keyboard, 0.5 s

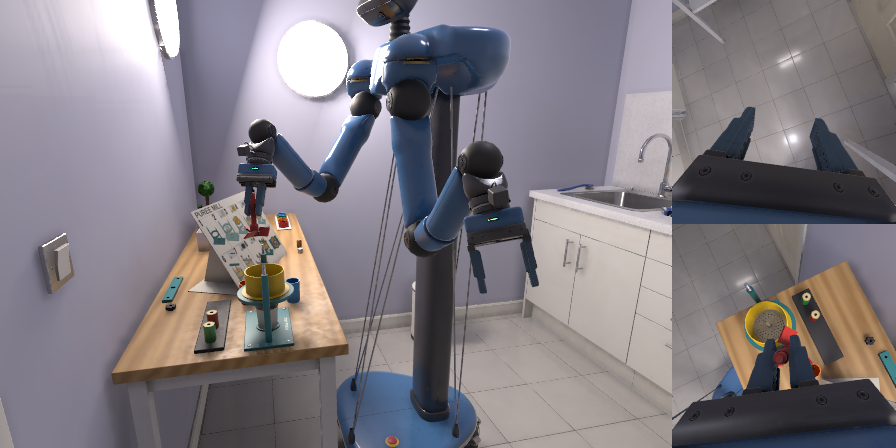R -221 222 1007, -8 87 -48, -99 -4 9, 17. L 285 272 622, 10 87 -48, -91 27 31, 70. Base. Camera 526, -1 25 97, 100 2 0

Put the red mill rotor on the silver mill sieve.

R> d29 f48 s65 k1 e1 l2 x10
